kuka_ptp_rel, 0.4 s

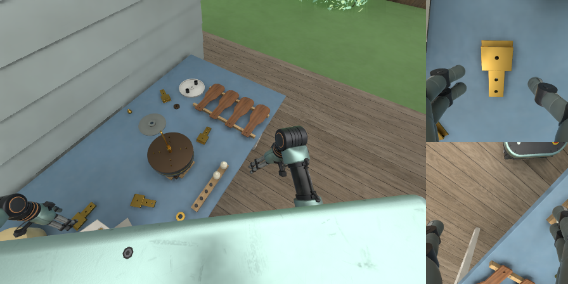R joints -9 10 119 10 -109 -85, 358 -270 179, 0 0 -100, 0 100 0, 126, tips 0 -75 146, 12 74 147, -12 74 147. L joints -34 66 83 70 -53 -138, 260 595 95, 0 0 -100, 64 77 0, 75, tips 0 47 145, 12 -46 147, -12 -46 147. Torso joints 865. Base. Camera 118 -5 850, 50 -5 -87, -10 -99 0

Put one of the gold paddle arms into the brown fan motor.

L: PTP_REL {A1 2.37, A2 -2.74, A3 -1.67, A4 -2.10, A5 -1.39, A6 -1.52}
L: GRIP(75.4)
